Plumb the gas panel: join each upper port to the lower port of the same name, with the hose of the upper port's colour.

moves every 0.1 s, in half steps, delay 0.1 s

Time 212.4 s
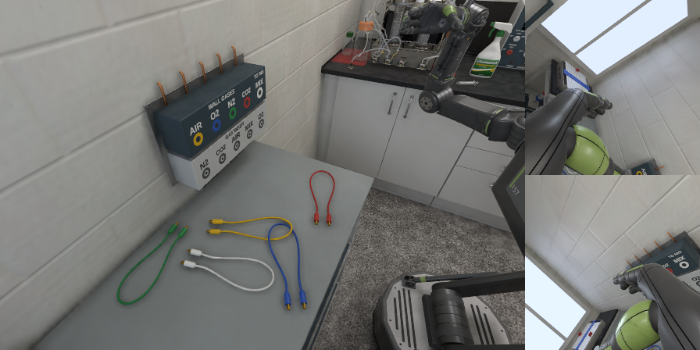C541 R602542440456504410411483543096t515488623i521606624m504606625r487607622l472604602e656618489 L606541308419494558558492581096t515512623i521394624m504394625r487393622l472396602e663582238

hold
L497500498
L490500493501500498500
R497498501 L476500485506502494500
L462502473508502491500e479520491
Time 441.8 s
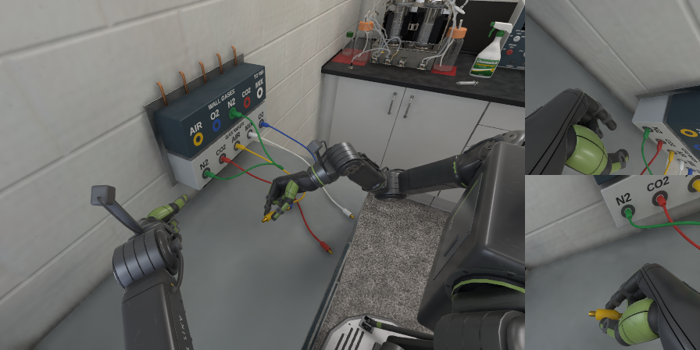C541 R497626363446553434437527573003t514534625i515559627m507545562r490543556l478542551e588644405 L448601346529527592579439493017t515476624i515431625m507457574r490460566l479461559e493575234

R483442515476530496500e463446528
R478448524477530499500e468446527
R472452532477530499500e472448525
R469458537477532499500e471454515
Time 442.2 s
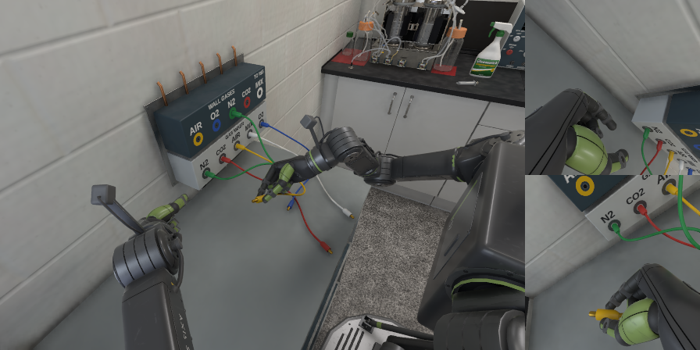C541 R492615366435544438452539578003t514534625i515559627m507545562r490543556l478542551e582635409 L448601346529527592579439493017t515476624i515431625m507457574r490460566l479461559e493574234

R468458539478532500500e472454510
R467460540478532500500e471464500
R466464542479532499500e468470491
R462470544481532497500e466474483
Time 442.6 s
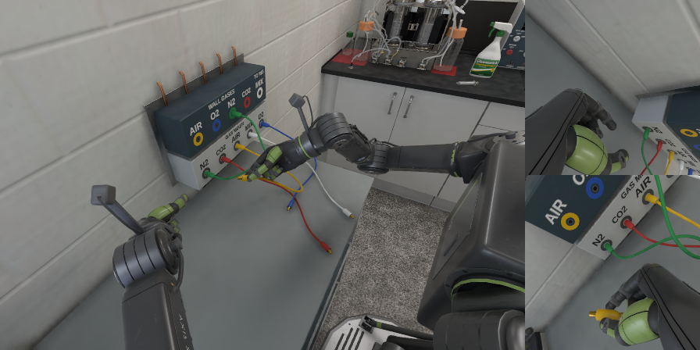C541 R484607375421535449471553580003t514534625i515559627m507545562r490543556l478542551e577626412 L448601346529527592579439493017t515476624i515431625m507457574r490460566l479461559e493575233

R460476548481534497500e467474481
R460484551480534494500
R462490552482532491500
R467490548483532489500t502518494i503481493
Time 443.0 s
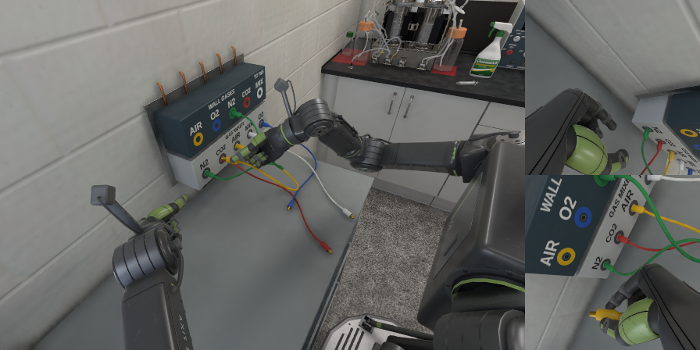C541 R475602386412531465493565576003t514534625i515559627m507545562r490543556l478542551e570620408 L448601346529527592579439493017t515476624i515431625m507457574r490460566l479461559e493574233

R474488536484532487500t503520493i504480492
R488488523485530483500t503523492i504476491
R496488514487528480500t503521493i504478492e469444485
R499488509488526478500t503518494i500482493e475436491
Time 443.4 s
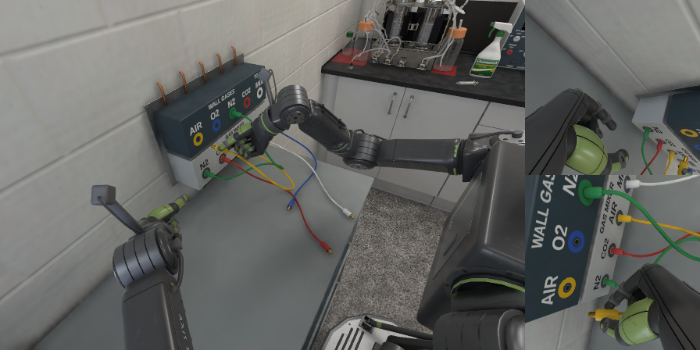C541 R468600395409537482517573566002t513535625i519558627m507545562r490543556l478542551e562613403 L448601346529527592579439493017t515476624i515431625m507457574r490460566l479461559e493574233

R496490509487524480500e478434490
R488496511489518484500e483442489
R476502518493514488500e483444486
R469506523497508493500e490454489
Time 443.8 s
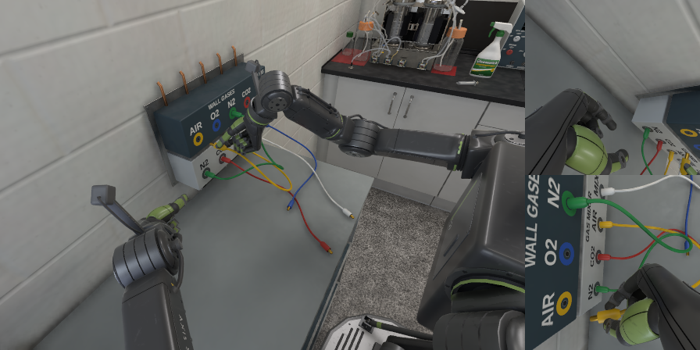C541 R466599398413549493538574555002t510535624i516559627m507545562r490543556l478542551e558599401 L448601346529527592579439493017t515476624i515431625m507457574r490460566l479461559e493575233

R470506521t506519494i504479492e493460493
R479504518t506523492i504476490e493472493
R490500512t506526490i504473488e494482494
R498498503t506523491i501475489
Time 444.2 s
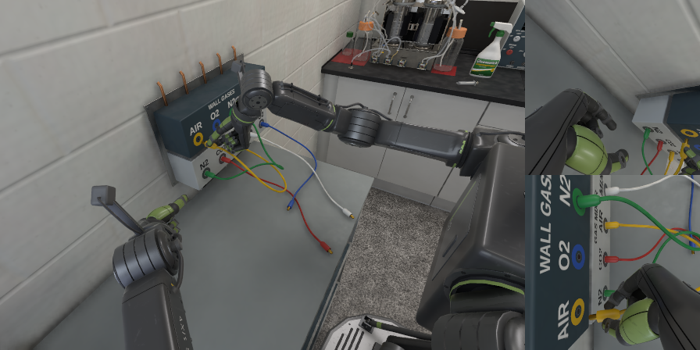C541 R460601402415552496543574552001t511536624i519559627m507545562r490543556l478542551e556591400 L448601346529527592579439493017t515476624i515431625m507457574r490460566l479461559e493575233

Rt507516495i499482493
hold
Rt508517495
R503498502498500499500t506518494
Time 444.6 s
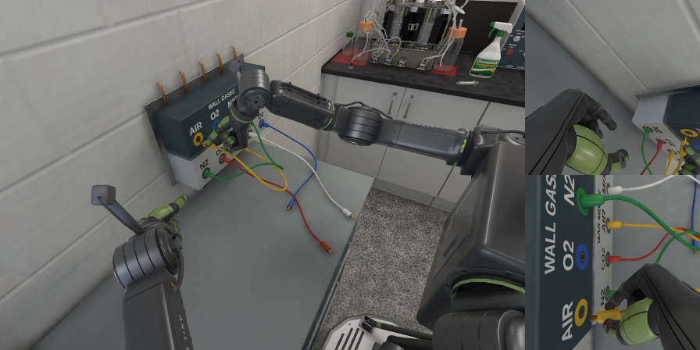C541 R459601403415552496542574552002t510535624i516559627m507545562r490543556l478542551e556590400 L448601346529527592579439493017t515476624i515431625m507457574r490460566l479461559e493575233

hold
hold
hold
hold
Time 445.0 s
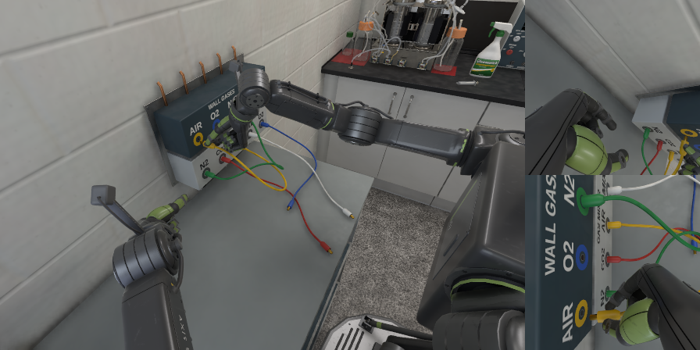C541 R459602403415552496543574552002t510535625i516558627m507545562r490543556l478542551e556590399 L448601346529527592579439493017t515476624i515431625m507457574r490460566l479461559e493575233

Rt504518494i503481493
R504496500 L505498503500502500500 B500500501
R508496505500502500500 L505498508 B500500503
R513498513 L506498516500504500500 B500500507
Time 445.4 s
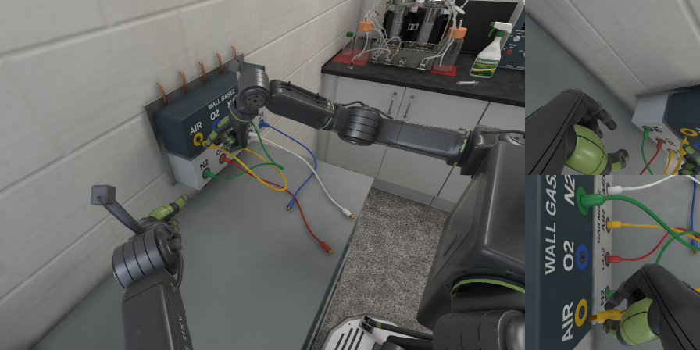C541 R459601403415552495543574552001t509535624i517558627m507545562r490543556l478542551e556590399 L449601346530527592579439492017t515476624i515431625m507457574r490460566l479461559e493575233

R518498521500504500500 L509496523 B500500511
R522498529500506500500 L509496530501504503500 B500500514
R525498531500508500500 L511496535501506503500 B500500516
R528498537500508500500 L513496539500508500500 B500500519
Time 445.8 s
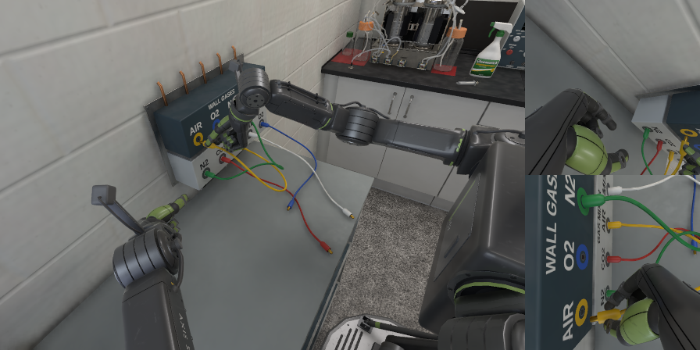C541 R459601403415552496543574552001t508535624i517558627m507545562r490543556l478542551e555591401 L448601346529527592579440493017t515476624i515431625m507457574r490460566l479461559e493574234

R530498538500508500500 L514496545500510500500 B500500521
R532498539500508500500 L514498545500508500500 B500500522
R531498541500508500500 L516498546500508500500 B500500522
R532498539500508500500e521504530 L514496545500508500500 B500500521
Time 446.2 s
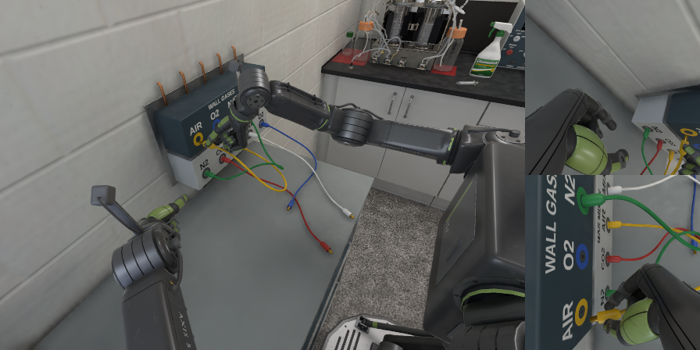C541 R459601402415552495543574552001t508535624i517558627m507545562r490543556l478542551e553594404 L448601346529527592579439493017t515476624i515431625m507457574r490460566l479461559e494573234

R528496537499508502500 L512498541500508500500 B500500519
R526496533500508500500 L512498536500506500500 B500500517
R522498529500506500500 L511496531500506500500 B500500515
R519498522500504500500 L508498524500504500500e492492523 B500500513
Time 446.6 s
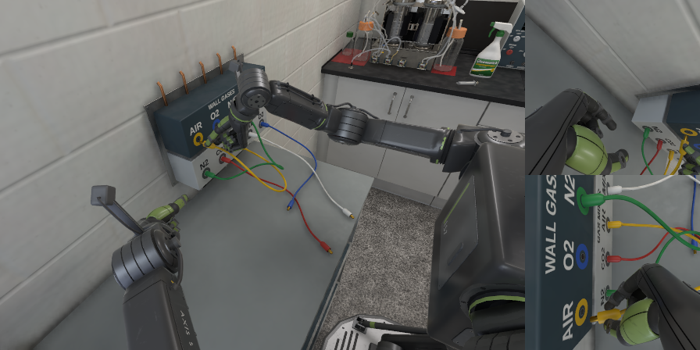C541 R459601402415552495542574552001t508535624i517558627m507545562r490543556l478542551e551595407 L448601346529527592579439492017t515476624i515431625m507457574r490460566l479461559e496572235

R514498516500504500500 L507498519e494494517 B500500509
R509498508 L505496510499502502500e495498511 B500500505
Rt504517495
hold
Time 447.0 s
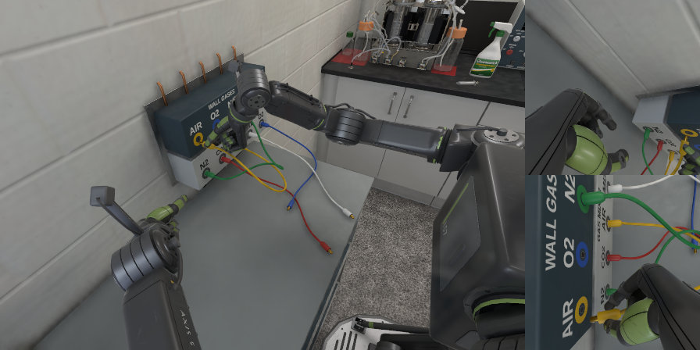C541 R458601402415552495542574552001t508535624i517558627m507545562r490543556l478542551e550595408 L448601345529527592579439493017t515476624i515431625m507457574r490460566l479461559e497571235

hold
hold
Rt507517494
hold
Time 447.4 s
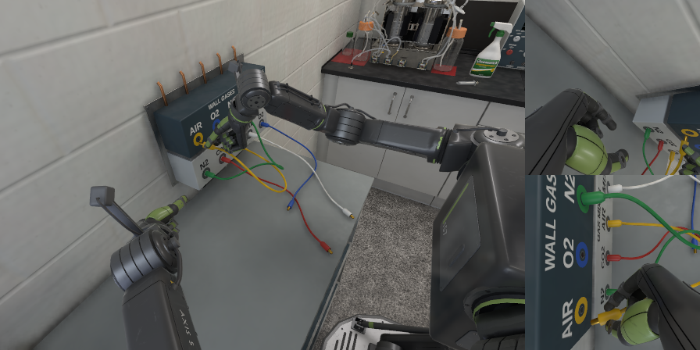C541 R458601402415552495542574552000t506536624i518557626m507545562r490543556l478542551e550596408 L448601345529527592579439493017t515476624i515431625m507457574r490460566l479461559e497571235

hold
hold
Rt508517495i501483493
hold
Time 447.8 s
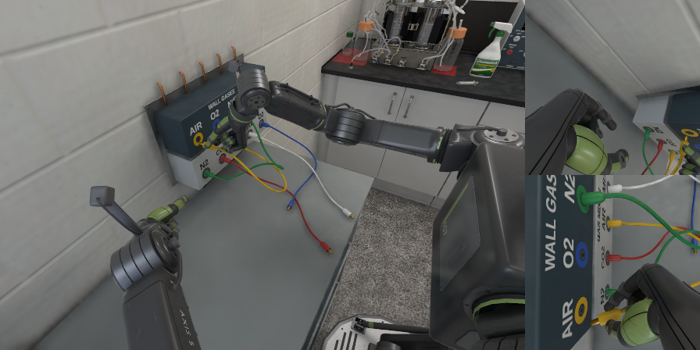C541 R458601402415552495542574552000t506536624i517557626m507545562r490543556l478542551e550596408 L448601345529527592579439493017t515476624i515431625m507457574r490460566l479461559e497571235

hold
hold
hold
hold
hold
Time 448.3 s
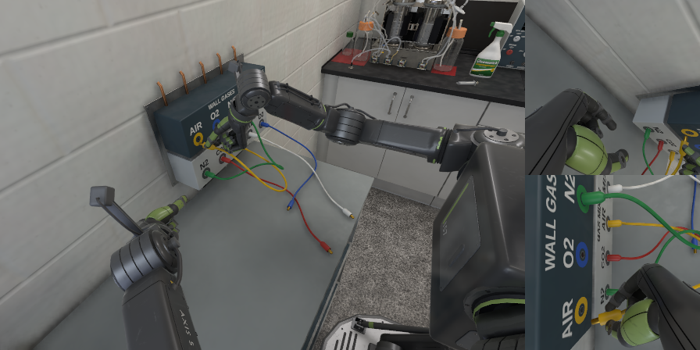C541 R458601402415552495542574552001t506535624i516557626m507545562r490543556l478542551e550596408 L448601345529527592579439493017t515476624i515431625m507457574r490460566l479461559e497571235

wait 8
R503496502498504499500
R503496502496508495500
R501494503495514492500
R501492503493518488500
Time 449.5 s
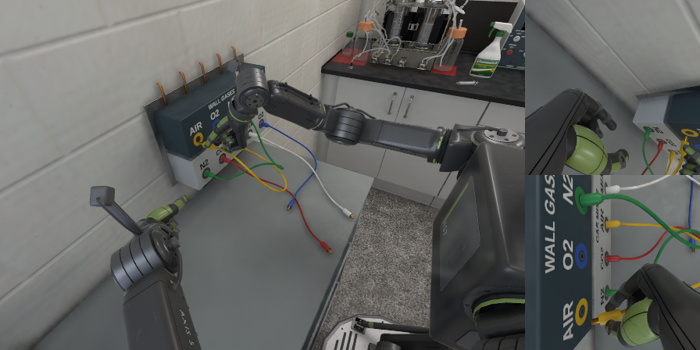C541 R458601402416553497545574550001t506535624i516557626m507545562r490543556l478542551e549595407 L448601345529527592579439493017t515476624i515431625m507457574r490460566l479461559e497571235

R500492504491522487500
R500492504491522487500
R498492506494522487500
R501492506493520488500
